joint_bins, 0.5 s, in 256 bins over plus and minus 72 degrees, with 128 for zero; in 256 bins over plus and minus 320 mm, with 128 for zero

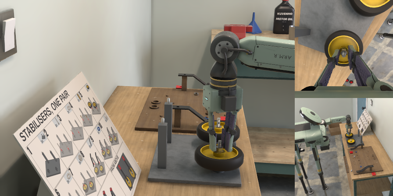R joints -90 111 81 98 68 95 62, 619 298 89, 0 0 -100, -96 -29 0, 24. Torso joints 580. Base. Camera 785 1391 551, 2 -95 -30, -100 -2 0

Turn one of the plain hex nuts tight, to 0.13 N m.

128 129 129 128 127 127 22 51 128 128 128 128
